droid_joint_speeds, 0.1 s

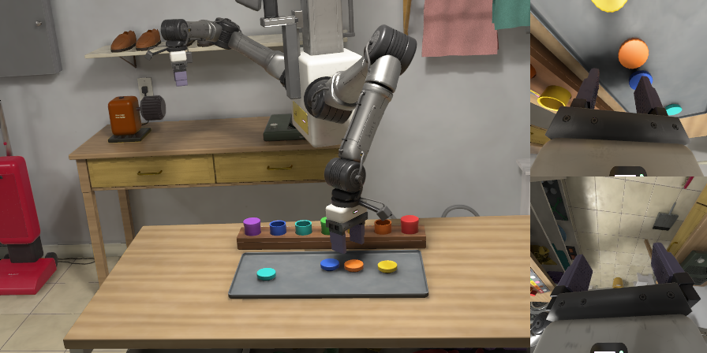R joints 125 51 -101 108 -64 98 -123, 453 -251 331, 0 0 -100, 0 -100 0, 94. L joints 20 127 -78 110 122 -35 93, 138 675 61, 0 0 -100, 84 55 0, 56. Torso joints 340. Base. Camera 546 2113 763, -14 -93 -33, -98 18 -8

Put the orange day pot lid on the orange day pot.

[0.00, 0.00, 0.00, 0.00, 0.00, 0.00, 0.00, 0.00, 0.14, -0.24, -0.14, -0.42, 0.10, -0.12, -0.27, 0.40, 0.000, 0.000, 0.000, 0.00]
